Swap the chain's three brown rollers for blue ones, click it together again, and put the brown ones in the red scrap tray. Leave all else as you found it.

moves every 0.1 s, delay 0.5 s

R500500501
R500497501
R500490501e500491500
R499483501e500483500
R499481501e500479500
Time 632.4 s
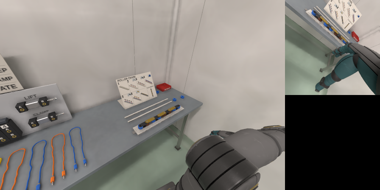C532 R593618325500600500462500593081t513490603i518589604m503590605e535554274 E478531

R500488501e500486500
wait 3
E503502
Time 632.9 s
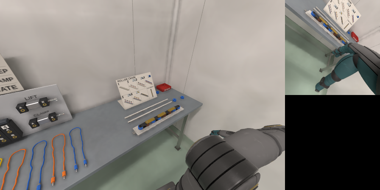C532 R593618325500600500462500593081t513490603i518589604m503590605e535553273 E478531

E519516
E542534
E557548
E553544
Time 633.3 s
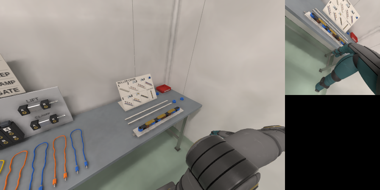C532 R593618325500600500462500593081t513490603i518589604m503590605e536554274 E478531

hold
hold
hold
hold
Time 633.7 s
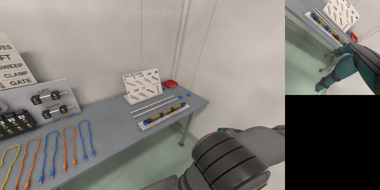C536 R602616317500600500471500596081t513490603i518589604m503590605e540552271 E483536

hold
hold
hold
B501497501
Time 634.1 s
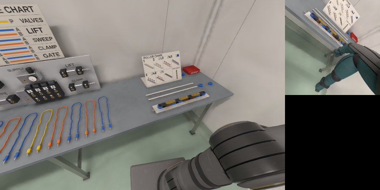C543 R614613302500600500486500599081t513490603i518589604m503590605e546549266 E492543

B504489505
B508478511
B513466517
B517456521
B520448525
B523442528
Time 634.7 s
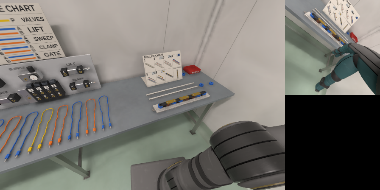C543 R615613301500600500486500599081t513490603i518589604m503590605e546549265 E492543

B525438530
B525437531
R500500501 B524439531
B523442529
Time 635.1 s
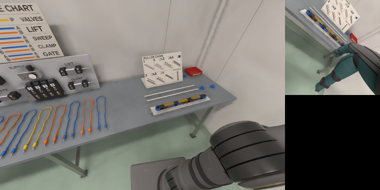C543 R615613301500600500486500599081t513490603i518589604m503590605e546549266 E492543

B520448525
B517456521
B513467516
B508478511
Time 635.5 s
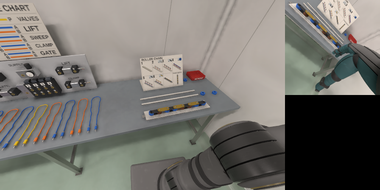C543 R614614301500600500486500599081t513490603i518589604m503590605e546549265 E492543

B503490505
hold
hold
hold
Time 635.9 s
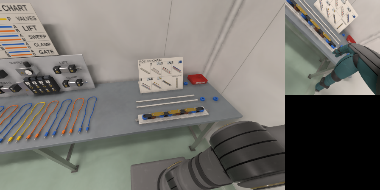C543 R614614301500600500486500599081t513490603i518589604m503590605e545549265 E492543

hold
hold
hold
R497503509t500505501i500495501m500495500
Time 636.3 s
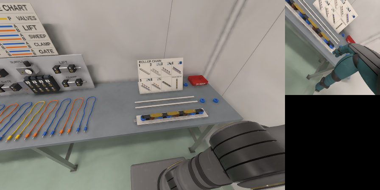C543 R614613301500600500486500599081t513490603i518589604m503590605e546549266 E492543

R493507519t500510501i500490501m500489500
R487513534t500511501i500488501m500488500
R483518546t500513500i500488500m500488500
R480522555t500512500i500489500m500488500
R478524560t500512500i500489500m500488500
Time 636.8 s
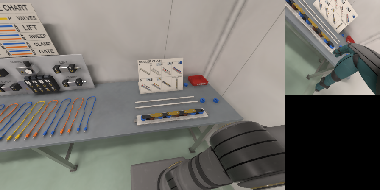C543 R614613301500600500486500599081t513490603i518589604m503590605e546549265 E492543

R477525562t500506500i500497500m500497500
R477525562t501519498i500489499m500494499
R477525562t500502500i500498500m500498500
R477525562t501512498i500490499m500493499
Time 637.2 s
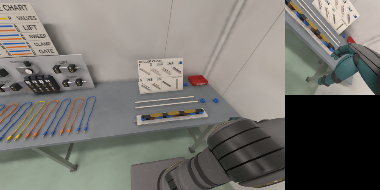C543 R609620316500600500486500599056t513505605i518573606m503574605e545549267 E492543

R477525563t500494500i500502500m500499500
R477525562
R479523558t499493501
R480520552
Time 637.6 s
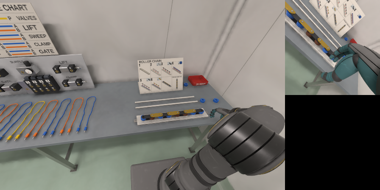C543 R601629338500600499486501599033t513519604i518563605m503566605e549550273 E492543

R485516541i500501500
R489511529
R495506516
hold
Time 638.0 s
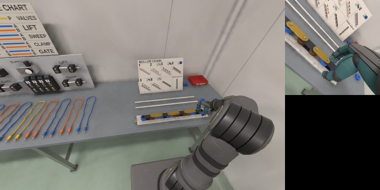C543 R593638359500600499486501599038t513515604i518564605m503565605e554554282 E492543

hold
hold
R501508500
R501516501
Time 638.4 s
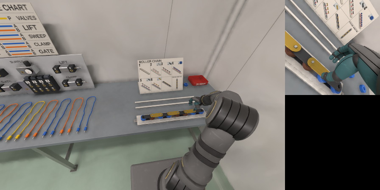C543 R588642371500600499486501599040t513513605i518565605m503565605e557557289 E492543

R501525501
R500528501
R500525500
R500519500
R500510500
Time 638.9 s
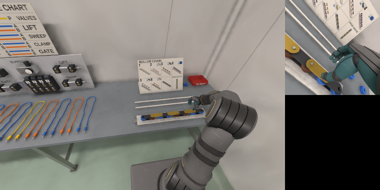C543 R588644372500600500486500599040t513513605i518565605m503565605e558558290 E492543

hold
hold
hold
Rt500506500i500495500m500496500
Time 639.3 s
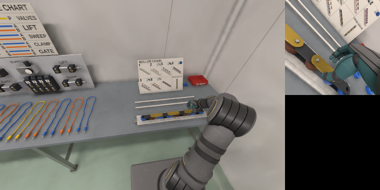C543 R589653372500600500486500599040t513513605i518565605m503565605e561561293 E492543

hold
Rm500496500
Rt500505500i500495500m500496500
R500500501t500499500i500496500m500496500
Ri500496500m500496500
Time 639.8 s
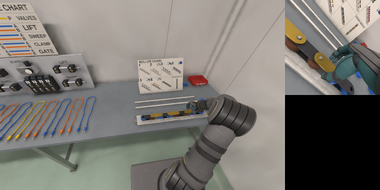C543 R588655372500600500486500599038t513514605i518565605m503565605e562561293 E492543

Ri500495500m500496500
Rm500496500
Rt500501500i500501500m500496501
Rt500503499i500499499m500501500
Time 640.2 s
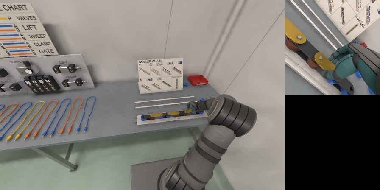C543 R588655372500600500486500599029t513518605i518559605m503560605e562561293 E492543

Rt501511498i500494498m500499499
Rt502519496i499488497m500496498
Rt502523494i499485496m500492497
hold
Ri500485495
R500499503499500500500
R500499503498500500500t502522493
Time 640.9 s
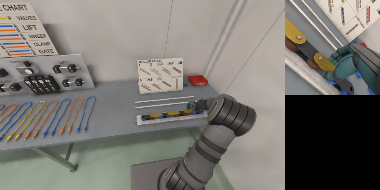C543 R588655372500600500486500599025t513518604i518555605m503556605e562561293 E492543

hold
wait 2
R499499502t502524493
R499498502499500500500t502525492i499485494m501493497
R499497502
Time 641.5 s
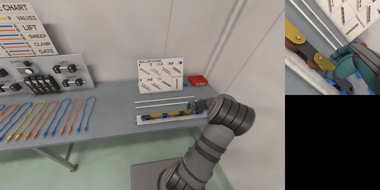C543 R589655372500600498486502599024t513518605i518554605m503555605e561562294 E492543

R500496502
R500495502
hold
R499495501
hold
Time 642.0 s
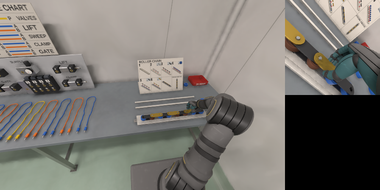C543 R588655372500600498486502599023t513518604i519554605m504555605e561562294 E492543

hold
hold
hold
R500499499501500500500t502524493i498486496m500494498
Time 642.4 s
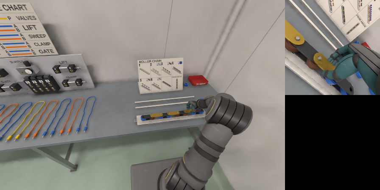C543 R588654372500600497486503599023t513518604i519554605m504555605e561561294 E492543

R500498498503500500500t502521494i498488496
R500497498t501519495i499489496m500495498
R500495499t501517496i499489497
R500489501t501516496i500490497m500496498
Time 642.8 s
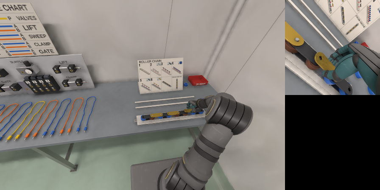C543 R588653373500600497486503599023t513518604i519554605m504555605e560561294 E492543

R499484505500503500500
R499483512500514500500t501515497i500490497m500496499
R498487519500526500500t501514497i499491497
R496493529499536500500
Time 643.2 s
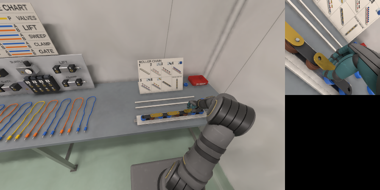C543 R588653372500600500486500599024t513518604i518554605m504555605e561561293 E492543

R495497536499540501500
R494499540500542500500t502514497
R495499540500543499500
R495498540500543498500
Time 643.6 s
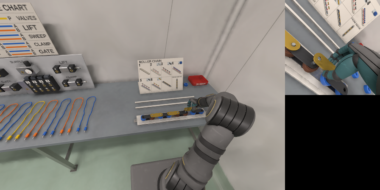C543 R588648374500600500496500600024t512518604i518555605m504556605e556559293 E492543

R495497539500543498500
R495499538501543498500
R495503535501543498500
R496514532500537498500
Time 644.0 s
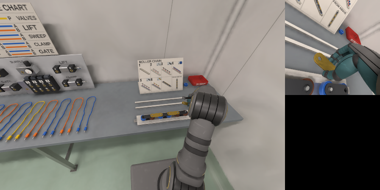C543 R587647386498600499543502590024t513518604i517555605m504555605e541564305 E492543

R496525527500530499500
R498535517500518500500
R499537508
R499531502
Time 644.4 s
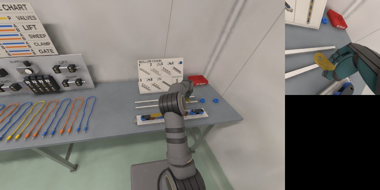C543 R586646398498600500579502561024t513518605i517555605m504555605e528577317 E492543

R499522500
R500512500
R501504500
hold
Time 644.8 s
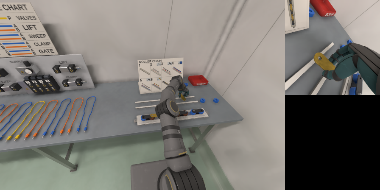C543 R584655409500600500597501524024t513518605i517555605m504555605e531601327 E492543

hold
Rt500507499i500496499m500498499
Rt499500500i500500501m500500501
Rt500499500i500501500m500501500
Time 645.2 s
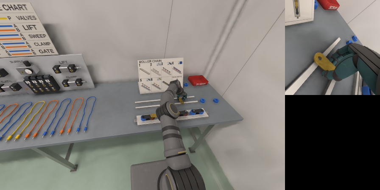C543 R584663409499600500597501524024t513518605i517555605m504555605e531603328 E492543

Rt500499500i500502500m500502500
Rt500498499i500502499m500503499
Rt500498500i500503500m500503500
Rt500494500i500509500m500508500
R500500500t500496500
Rt500499500
hold
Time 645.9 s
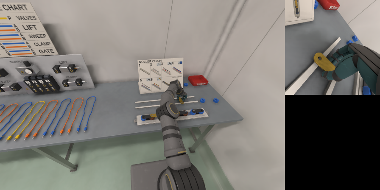C543 R584663409499600500597501524029t513516605i517557605m504557605e531603328 E492543

hold
Rm499501500
hold
hold
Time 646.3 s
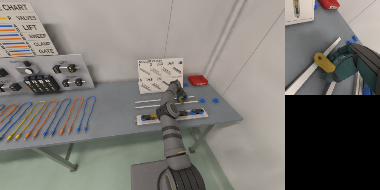C543 R584663409499600500597501524040t513511605i517564605m504564605e531603328 E492543

R500490500
R500479499
R498464495500499500500
R494456490500496499500
R488461482500484500500
R483474474500471500500
R479488465500461500500
R475496459500457500500
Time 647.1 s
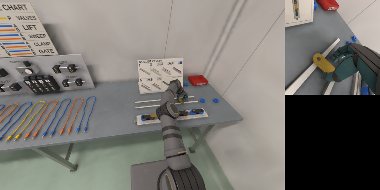C543 R584659409499600500597501524040t513513605i517566605m503566605e530600327 E492543

R473500455499456500500
R472502455499455500500
R472501455499455500500
R472500456500456500500
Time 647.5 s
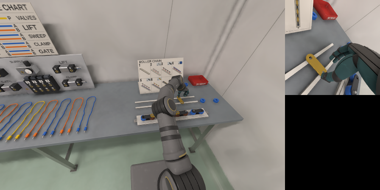C543 R580647404499600501592500540040t513513605i517566605m503566605e523586321 E492543

R474500458500457500500e545477455
R476502461500459500500
R481508470500467501500
R486516479500477501500
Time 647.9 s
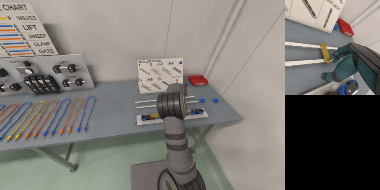C543 R570647387500600500551500586040t513513605i517566605m503566605e532559299 E492543

R493520489500488502500
R497520495
R500513498
R500507500
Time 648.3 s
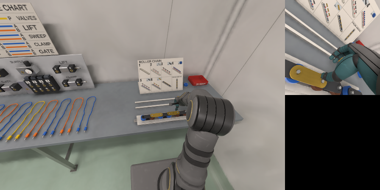C543 R560647372501600500501500600040t513513605i517566605m503566605e545553286 E492543

hold
hold
hold
hold
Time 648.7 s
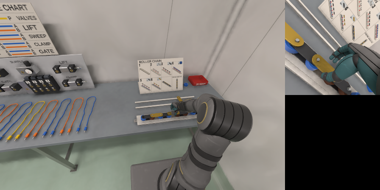C543 R557653367500600501486499599040t513513605i517566605m503566605e549553286 E492543

hold
hold
R500500501
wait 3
Rt500504500i500496500m500496500
Rt500505500i500495500m500495500
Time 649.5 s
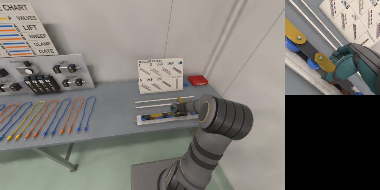C543 R557655367500600500486500599040t513513605i517566605m503566605e550554287 E492543

Rt500505500i500495500
Rt500505500i500495500m500495500
Rt500499500i500495500m500495500
Rt500499500i500495500m500495500
Ri500495500m500495500
Ri500495500m500495500
Ri500499500m500497500
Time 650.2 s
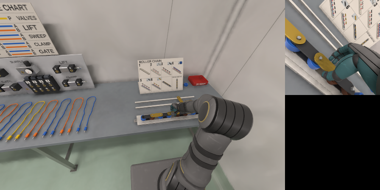C543 R557655367500600500486500599033t513516605i517561605m503562605e550554287 E492543

Rt500508499i500496499m500499499
Rt501517496i500491497m501497498
Rt502524494i500486495m501494497
R500499501
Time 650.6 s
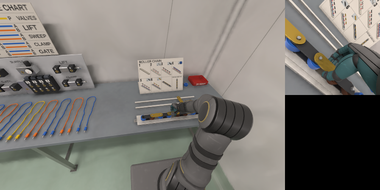C543 R557655368500600500486499599027t513515605i517555606m503555605e550554287 E492543

R500499503498500500500t502522494i499485495m500492497
R500498503497500499500
hold
Rt502523493m500493498
R501499501
hold
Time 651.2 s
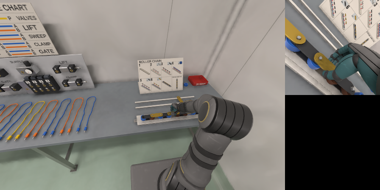C543 R557655368500600500487500599024t513518604i518554605m504555605e550554287 E492543

hold
R501499502t502524493
R500498502t502525492i500485494m500492497
R500497502
R500496502t502526492
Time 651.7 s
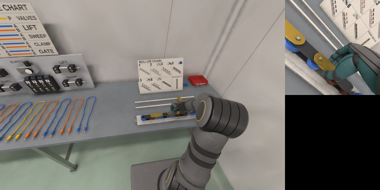C543 R557655368500600498486502599024t513518605i517553605m503554605e548554288 E492543

R500495502m501493497
R500495501500499500500
R500495501
hold
Rt501513496i499492498m500495499
